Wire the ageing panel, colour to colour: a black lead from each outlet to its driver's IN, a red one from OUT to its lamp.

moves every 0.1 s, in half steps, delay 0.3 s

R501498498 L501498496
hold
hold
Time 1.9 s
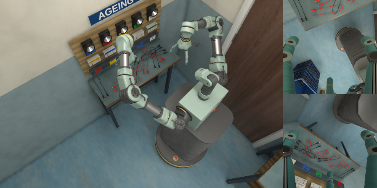C563 R559779469500600499428500430142t500418647i571541647m429541647e614746503 L467761430500600500571500570142t500582647i571459647m429459647e475726363

hold
L503498499
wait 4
Rt500501500i499500500m501500500 Lt500499500i499501500m501501500
R501494496t500509500i492496500m508496500 L501496496t500491500i492505500m508505500
R501492496t500512500i490494500m510494500 L501492496t500488500i490506500m510506500
Rt500511500i491494500m509494500 Lt500489500i490505500m510505500
Rt500508499i491495499m509495499 Lt500492500i491505500m509505500
Rt500506500i491495500m509495500 Lt500494500i490505500m510505500
R503498499t500505500i491495500m509495500 Lt500495500i490506500m510506500
Rt500506500i490494500m510494500 Lt500495500i491506500m509506500
Rt500507500i490494500m510494500 Lt500493500i490506500m510506500
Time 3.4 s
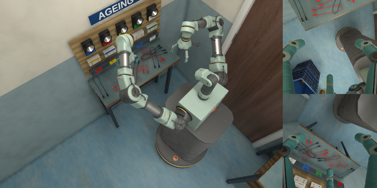C563 R559778469500600500428500430119t500432647i558534647m442534647e614746502 L467761429500600500571500570119t500568647i559466647m441466647e476725363

Rt500508500i490494500m510494500 Lt500492500i490506500m510506500
R501496496t500508500i490494500m510494500 L503496497t500492500i490506498m510506498
R504496495t500508500i490494500m510494500 L504496495t500492499i490506493m510506493
Rt500508500i490494500m510494500 Lt500491499i490506489m510506489
Rt500508500i489494500m511494500 Lt500492500i489506488m511506488
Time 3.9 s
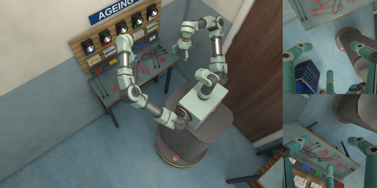C563 R559778469500600499428500430087t500444647i542524647m458524647e614746502 L467761430500600500571500570086t500557647i542476647m458476647e476725363

Rt500512500i489494500m511494500 Lt500488493i490505492m510505492
Rt500512500i489494500m511494500 Lt500488490i490505496m510505496
Rt500512500i489494500m511494500 Lt500488488i493504499m507504499
Rt500512500i495497500m505497500 Lt500489492 B500500499
Rt500513500i496497500m504497500 Lt500491496 B501500493
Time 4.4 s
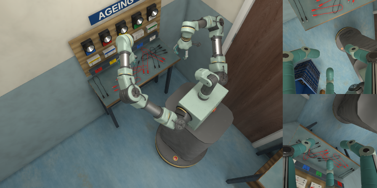C563 R559778468500600500428500430053t500458647i527516647m473516647e614746502 L468761429500600500571500570050t500541643i525485633m475485633e476725363

Ri498499499m502499499 Lt500493499 B502501480
Rt500504498i491495496m509495496 Lt500495500 B504501464
Rt500503500i499499500m501499500 Lt500506502i497502499m503502499 B506501450
Rt500506498i493496497m507496497 Lt500498500i500501500m500501500 B508501438
R502498501t500514495i486492493m514492493 Lt500497499i501500500m499500500 B509502429
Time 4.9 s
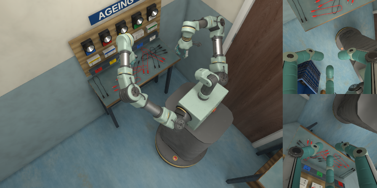C563 R562778469500600500426500433028t500476647i518511647m482511647e620746501 L469760433500600500574500568032t500526633i520488633m480488633e474725369

Rt500501500i503502501m497502501 Li501499500m499499500 B510502423
Rt500496502 B510502422
B509501422
B509501426
B508501433
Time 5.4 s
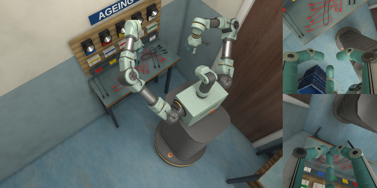C563 R581778475500600499412500452011t500484644i511506644m489506644e645745492 L482761462500600500587500549029t500523633i520489632m480489632e472725399

B507502444
B505501457
B504501471
B502500487
hold
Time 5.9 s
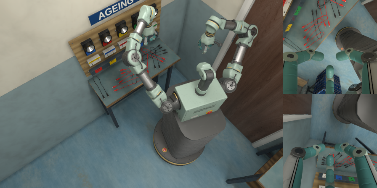C563 R599778476500600499404500472025t500479646i518510646m482510646e663745481 L500761484500600500596500529029t500523633i519489632m481489632e476725422

hold
hold
hold
hold
hold
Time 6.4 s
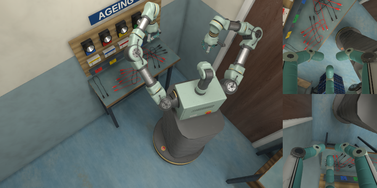C563 R603778476500600499403500477025t500479646i518510646m482510646e668745477 L505760489500600500597500524029t500523633i519489632m481489632e478725428

R501506498e499510502 L501506496e503510505
R499522496e499526502 L499522496e503526505
R499542496e499544502 L499542496e501544504
R499556497e499556504 L499556497e498558506
R501560498e501560504 L501562498e498560508
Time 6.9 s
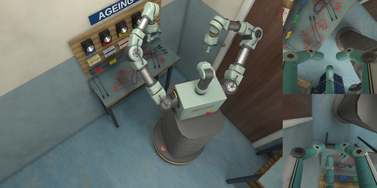C563 R603778476500600499403500477025t500479646i518510646m482510646e668746477 L505761489500600500597500524029t500523633i519489632m481489632e478725428

R501556498e499558504 L501556498e498558506
R501546496e500550500 L501546496e505552504
R499530496e497538497 L501528496e511540504
hold
hold
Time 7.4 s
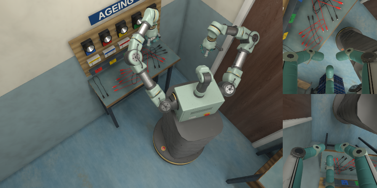C563 R603791476500600499403500477025t500479646i518510646m482510646e668759478 L505773489500600500597500524029t500523633i519489632m481489632e477738428

R501496498
hold
hold
hold
hold
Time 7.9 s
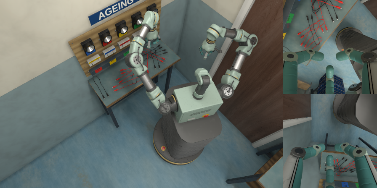C563 R603793476500600500403500477025t500479646i518510646m482510646e668761477 L505776489500600500597500524029t500523633i519489632m481489632e478741428

R499500497500498500500
R496502499499494502500
R491506501501488503500
R487508502501480504500e499504504
R482510505500474506500e497502501
R480512504500470508500e499504502
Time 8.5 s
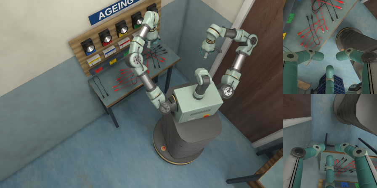C563 R603794476499600499403499474025t500479646i518510646m482510646e668762477 L505776489500600500597500524029t500523633i519489632m481489632e478741428

R475516505501466511500e498508506
R471520506500460513500e498510508
R465522506500454515500e498510508
R459524504500450519500e498512508
R453524502502446521500e498512508
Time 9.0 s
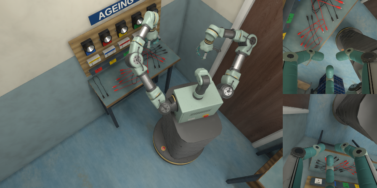C563 R598797478493600499412493453025t500479646i518510646m482510646e667762478 L505776489500600500597500524029t500523633i519489632m481489632e478741428

R450526499503444524500e497514510
R446526498502440528500e497516510
R441526494503438530500e497516510
R435524492504438535500e497516510
R432522491506438540500e496518511
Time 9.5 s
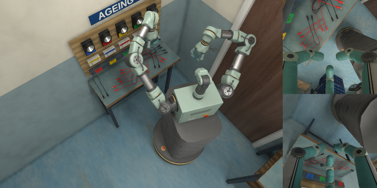C563 R588803478479598494439482422025t500479646i518510646m482510646e667765480 L505776489500600500597500524029t500523633i519489632m481489632e478741428

R428518488507440544500e498520512
R427514485508442549500e498522512
R427510485511444552500e499522510
R424506487514448555500e499522510
R425500491517452558500e499522510
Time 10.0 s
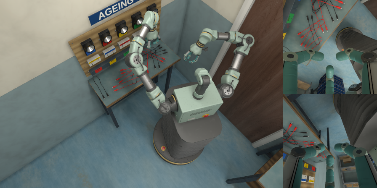C563 R572808476457589483487475404025t500479646i518510646m482510646e666768482 L505776489500600500597500524029t500523633i519489632m481489632e478741428

R426494496521460561500e499522510
R429488501522466564500e496524511
R433484506526474563500e498526512
R436482516530480564500e496526511
R442480524533488561500e499526510
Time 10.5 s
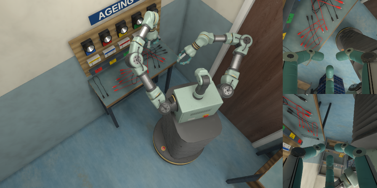C563 R556808475431568474528492404025t500479646i518510646m482510646e666772483 L505776489500600500597500524029t500523633i519489632m481489632e478741428

R447480536536496559500e499526510
R455480544539506556500e499526510
R464484554542512553500e499526510
R474488561544520547500
R482492570546526540500
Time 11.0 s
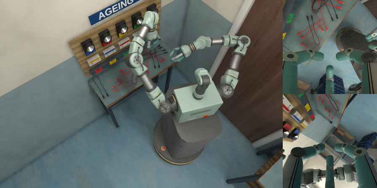C563 R543803481410538480532529410025t500479646i518510646m482510646e665776485 L505776489500600500597500524029t500523633i519489632m481489632e478741428

R491498575548532534500e495526509
R498504579549536526500e500522508
R508510580547540519500e500526508
R518514581547542511500e498526508
R525520579546542506500e496524507
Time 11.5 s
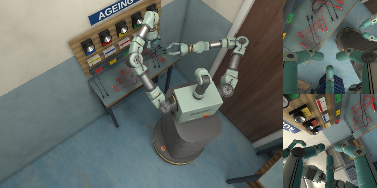C563 R538802497401512506503563423025t500479646i518510646m482510646e665780487 L505776489500600500597500524029t500523633i519489632m481489632e478741428

R532524577546544500500e500522506
R536528572544544495500e496522507
R542530568542542488500e496518505
R543530562538540485500e496516505
R546530554535538482500e499516504
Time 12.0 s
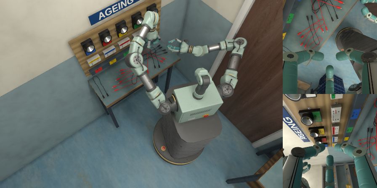C563 R544806515408501538481585451025t500479646i518510646m482510646e665785488 L505776489500600500597500524029t500523633i519489632m481489632e478741428

R546530548531536480500e494514505
R546528542527534479500e499516504
R543526537526532479500
R541524530524528478500
R536520524521524479500
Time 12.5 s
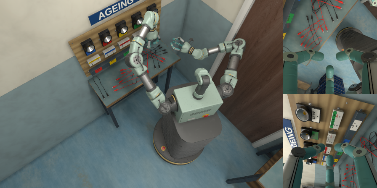C563 R554813528422499562483597480025t500479646i518510646m482510646e666788488 L505776489500600500597500524029t500523633i519489632m481489632e478741428

R532518518516520482500
R527514515513516485500
R522510511510512488500
R515506507507510490500
R510502503
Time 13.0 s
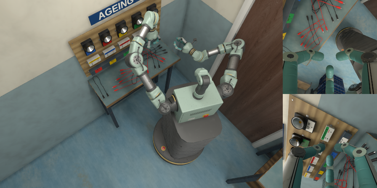C563 R562818534434500575496600496025t500479646i518510646m482510646e665789489 L505776489500600500597500524029t500523633i519489632m481489632e478741428

hold
hold
hold
L494502506500502500500
L484508518500504500500
L466522542500508500500
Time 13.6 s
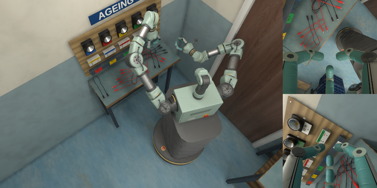C563 R564820536437500578500600500025t500479646i518510646m482510646e665789489 L505776489500600500597500524029t500523633i519489632m481489632e478741428

L452534560500512500500
L440554578500518500500
L437572581502520501500
L445596569502522501500
L457614551502522501500
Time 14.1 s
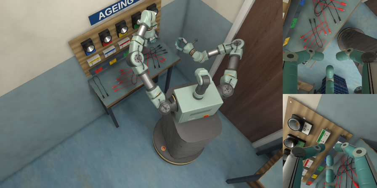C563 R564819536437500578500600499025t500479646i518510646m482510646e665789489 L497781498500600499598500517029t500523633i519489632m481489632e479745434

L471632531502522501500
L482642517502522501500
L491650508500522500500
L495650503500522500500
L497652501500522500500
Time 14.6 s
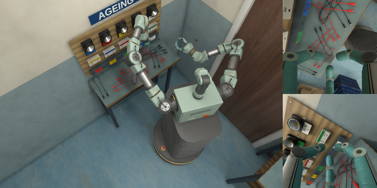C563 R564820536437500578500600499025t500479646i518510646m482510646e665789489 L489803510500600500600500503029t500523633i519489632m481489632e475756441

L497650501503522499500
L493646510503522499500
R501498498 L483638520503520499500
L475622534500518500500
L468602540500516500500
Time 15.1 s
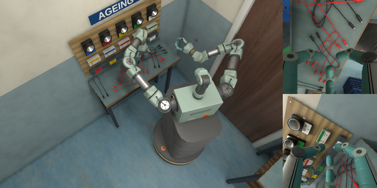C563 R564820536437500578500600499025t500479646i518510646m482510646e665789489 L487839511500600500599500485029t500523633i519489632m481489632e464777444

L473572538500512500500
L479546527502508501500
L489522513
hold
hold
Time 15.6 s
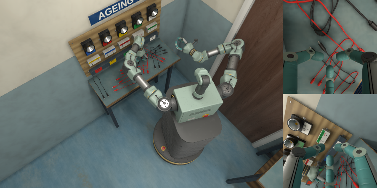C563 R564820536437501578500600499025t500479646i518510646m482510646e665789489 L482861519500600499597499474029t500523633i519489632m481489632e466791450

hold
hold
hold
L501496498
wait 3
L497508501
L494520506500498500500
L486540510500496500500
L483552515500494500500
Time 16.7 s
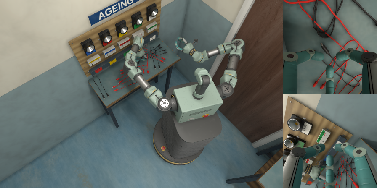C563 R564820536437500578500600499025t500479646i518510646m482510646e665789489 L481862520500600500596500473029t500523633i519489632m481489632e467792451

L483556514
L488548511
L494536505
L497524501t500496500i497502500m503502500
L501514498t500495500i496502500m504502500
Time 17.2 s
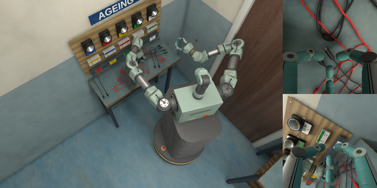C563 R564820536437500578500600499025t500479646i518510646m482510646e665789489 L478871523500600500597500476029t500523633i519489632m481489632e469799454

L501508498i496502500m504502500
Lt500496500i496502500m504503500
L501502498t500497500i496503500m504503500
Lt500497500i496503500m504502500
Lt500499500i496503500m504502500
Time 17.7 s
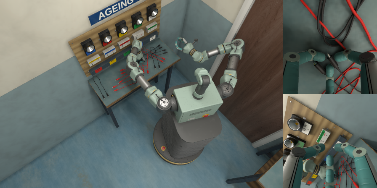C563 R564820536437500578500600500025t500479646i518510646m482510646e665789489 L477876524500600500597500476021t500518632i516490632m484491632e470801455

Lt500501500i500501500m500501500
L499502496t500498499i497502498m503502498
Lt500495497i495503496m505503496
Lt500494497i493504495m507504495
Lm506504496
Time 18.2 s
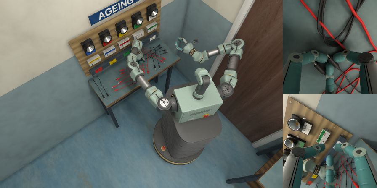C563 R564820536437500578500600500025t500479646i518510646m482510646e665789489 L477876524500600500597500476014t500517632i512493632m488493632e470802455

hold
Rt500502500i499499500m501499500 Li495504497m503503498
R492500491503498499500t500504499i495497498m505497498 L500494494
R483504482503496497500t500501500i499499500m501499500 L502484492
R463514465506490495500t500505498i493496497m507496497 L509466486500496500500t500495498i496504497
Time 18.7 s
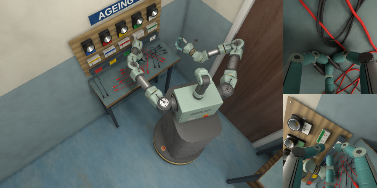C563 R564820536437500578500600499025t500479646i518510646m482510646e665789489 L478876524500600500597500476009t500516631i510493631m492494630e470802455

R443524448509486492500t500499501i502501501m498501501 L519444481500490500500t500496498i497503498m501502499
R423534432513482492500i502501501m498501501 L534420471500474500500
R408542419514478488500 L548400467500458500500t500496498
R400546410514476488500 L560386469500438500500
R398546409515474486500e400530525 L569378473498422499500
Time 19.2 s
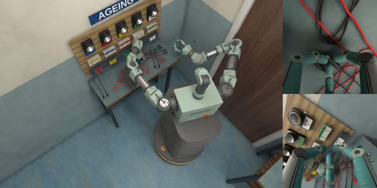C563 R559822531433500575502600502015t500483645i513508645m487508645e661791491 L479872522500600500598500478009t500516632i509493631m492494630e468799453

R406544414514476488500e402528519 L579384481498408499500e525444506
R415538423514478488500 L588396486498402499500
R435530440511484491500 L597422486500404500500t500495498i497504498m502503499
R454520458508488494500 L599444485500414500500i496504497m503503498
R476508478 L585468483500432500500t500494497i495504497m504504497
